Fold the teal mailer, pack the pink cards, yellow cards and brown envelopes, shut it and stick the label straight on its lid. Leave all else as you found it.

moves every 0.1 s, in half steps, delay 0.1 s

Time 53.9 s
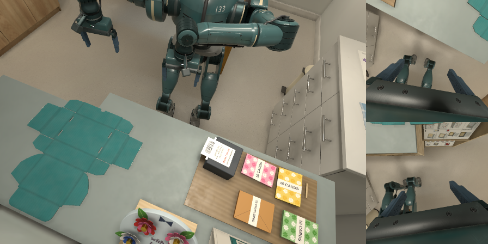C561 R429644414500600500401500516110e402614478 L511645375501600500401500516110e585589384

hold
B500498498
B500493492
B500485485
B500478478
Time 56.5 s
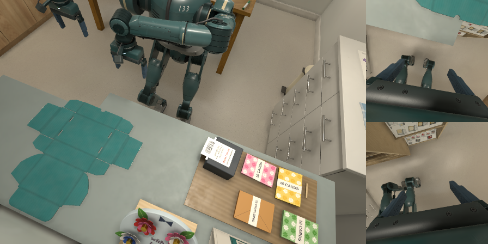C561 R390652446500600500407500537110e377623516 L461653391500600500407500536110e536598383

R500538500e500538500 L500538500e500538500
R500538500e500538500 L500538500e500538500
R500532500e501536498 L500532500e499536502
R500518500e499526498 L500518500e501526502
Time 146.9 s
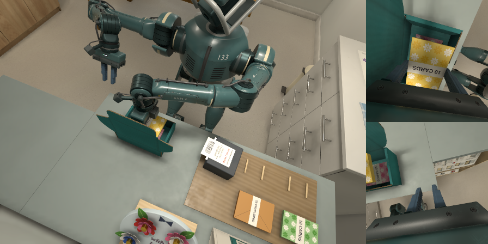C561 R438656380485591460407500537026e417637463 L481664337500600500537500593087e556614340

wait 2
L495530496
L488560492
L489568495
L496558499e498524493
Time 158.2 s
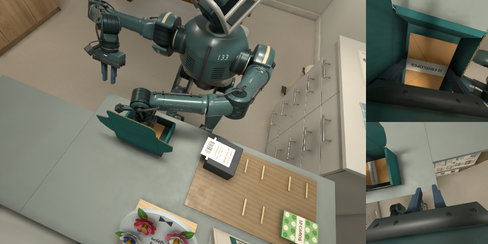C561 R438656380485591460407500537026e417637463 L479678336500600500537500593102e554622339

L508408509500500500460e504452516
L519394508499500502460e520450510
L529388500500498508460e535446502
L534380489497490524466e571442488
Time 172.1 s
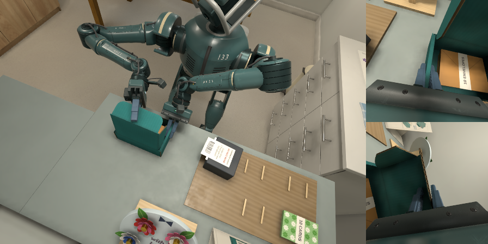C561 R473637324501503400499400497021e415641426 L502678330474570434407500537009e572594344

R495506494498502501500 L499512498
hold
hold
R501496511521500492513
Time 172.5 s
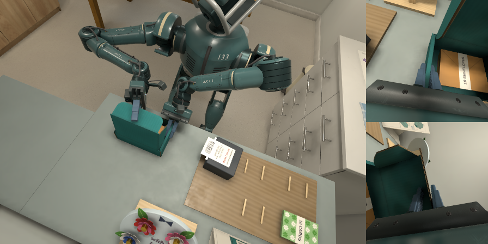C561 R473637324501499400501400501021e415645427 L502678330474570434407500537009e572593344

R506488527541500483500
R509482532548500481500
R509480526549500483516
R508472521551500482500
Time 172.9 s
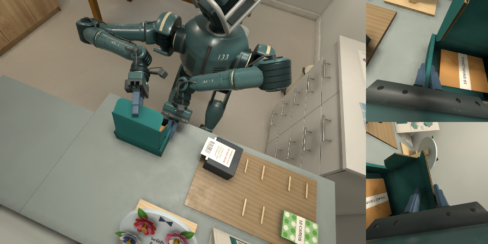C561 R475634330502527404489404473038e415636427 L502678330474570434407500537009e572593344

R507468517552500480500
R507464512552500480500
R504464507552500480500
R498470493553500476500e529454452
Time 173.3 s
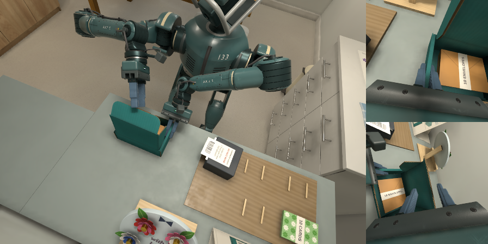C561 R476625333508560421476424440050e418624422 L502678330474570434407500537009e572593344

R491476474554498474500
R484482456554498474500
R479488446551498476500
R478498447548500479500
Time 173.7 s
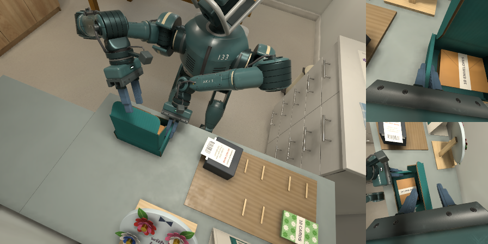C561 R474620327523584451466459415050e426616409 L502678330474570434407500537009e572593345

R482508457547500483500
R486524469541502487500
R490540476534502491500
R498550501520502496500
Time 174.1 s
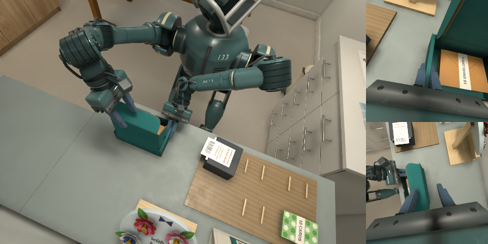C561 R471623319534592481464494407050e439613393 L502678330474570434407500537009e572593345

R508554528e466522523
R513552541e453524538
R513550539
R510550530
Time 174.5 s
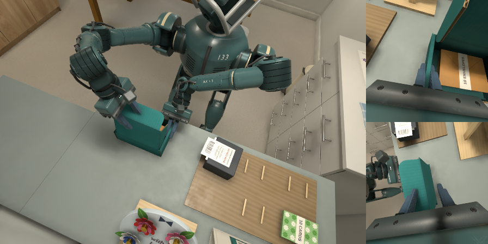C561 R474634325535592486463500407050e435617395 L502678330474570434407500537009e572593344

R506548521
R504542516
R503530511501500502472
R501522511499500502500
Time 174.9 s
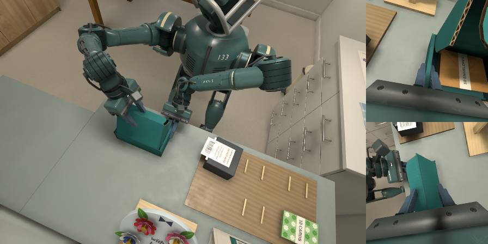C561 R476641330536592486463500407050e429623400 L502678330474570434407500537009e572593344

R503520511495500503500 L499512498502500499510
R505526518481502509500 L499512498501500498509
R508534528466502515500 L498504499500500500500
R512542537454500520500 L507480519
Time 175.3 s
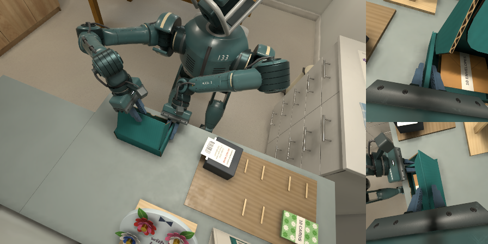C561 R477645335532592477463490408024e426624404 L502679330474571434407501537018e572594344

R511546534447500522500 L516456538
R508548530448500520500e469524576 L523438549
R507546525452500519500 L531430551500500500540
R507544519459500517500 L546428541502508492500
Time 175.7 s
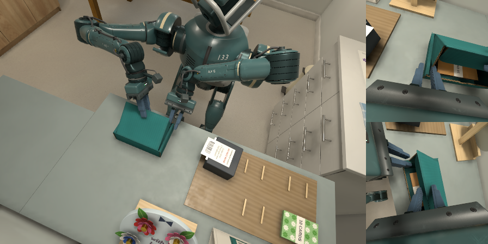C561 R480654342518581444468451419024e418630420 L506669339474571434407500537019e576589347

R508544515469500512497 L563426527505518485500e596464514
R505528510495500503500 L569440508512516474500e599480505
R505516510523502494520 L566452490519508466500e579498494
R505512512541502489500 L555466464525496457500e540512485
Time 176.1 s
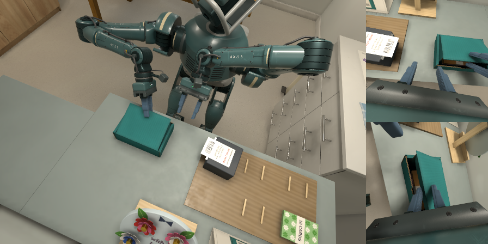C561 R481661345513573433471439427024e416634427 L519654343478578442412510546054e594581350

R506514516549504490500 L543478440531486451500e500518479
R506514514551504490500 L538490428532480449500
R506516514552502488500 L541498425530480448500
R505518512547502491500 L546516424526480447500
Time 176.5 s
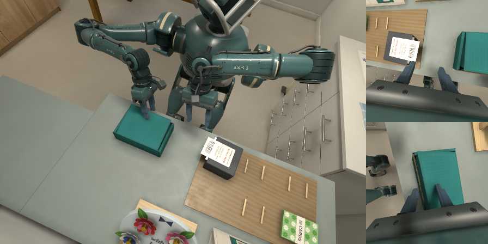C561 R483664349518591463465471411045e418631419 L529650330514591461415531542058e596585346

R502520507540502493500 L548534425524480449500
R501518502531500495500 L532528449516488467500
R502514501518500495500 L512512481505496489500
R501508502507500496500
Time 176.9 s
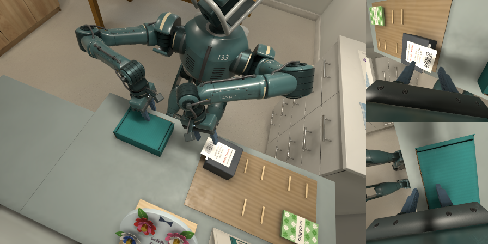C561 R483667350523597488463498407044e421631411 L537655318544587479422549539058e587593340

R499504502502500499500
R499492498 L498500499498500499500
R499478498
R498466493499500498500e502484501
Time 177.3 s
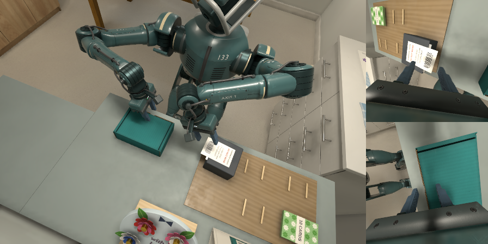C561 R483667350524597490463500407044e422632410 L537655318545587478422550539058e586593340

R496462486497500495500e501482502
R495474488497500495500
hold
hold
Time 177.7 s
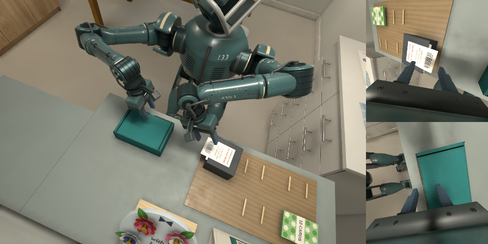C561 R482660348527596489463500407044e422629410 L537655318545587478422550539058e586593340

hold
hold
R464484493501502496460 L510516495
R428470489504502493460 L519532491e512506493
R414470489504500493460 L522538490
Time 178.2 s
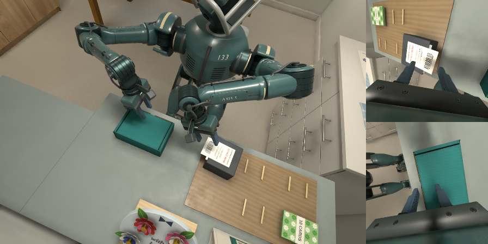C561 R477658347529595489462501407037e421629411 L539657317544587478422550539058e587593340

R417478490504500493500 L519536491
R419484490 L519536491
R423488492503500497500 L517534491
R423492492503500497500 L512524493
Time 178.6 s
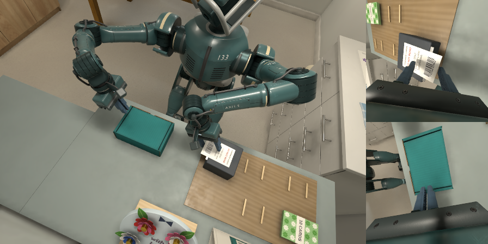C561 R459653345533594492463505407001e420630415 L543665315545587478422550539058e590596337

R429496493e498496506 L507512498500500500488
R456498495 L499494502
L493482504500500500470
R500500500 L491478503
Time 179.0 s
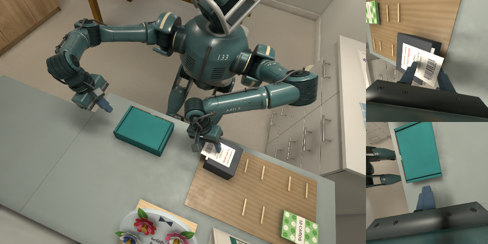C561 R446652344534594493463507408000e419630416 L544666315545587478422550539045e591597336

L493480504500500500460
L492484506
L493490504
L495496503
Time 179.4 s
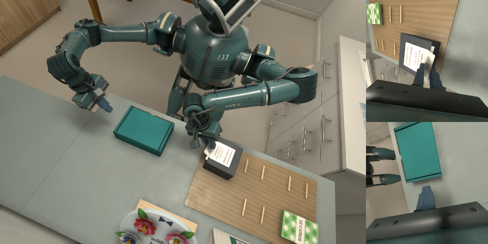C561 R446652344534594493463506408000e419629416 L542662316545587478422550539009e590595338

L498496499
L505478497
L517456491e526482512
L534442483e537476515
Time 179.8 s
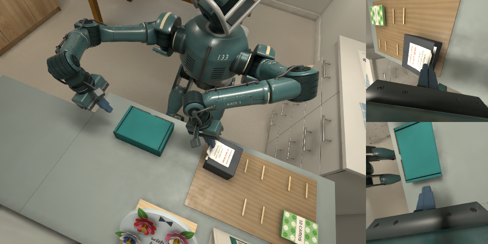C561 R446653344534594493462507408000e419629416 L543658315545586477423550539000e590594338

L537438482e540480514
L524428489e528480517
L507424496501502502500e512476522
L488442505501506502500e494474525
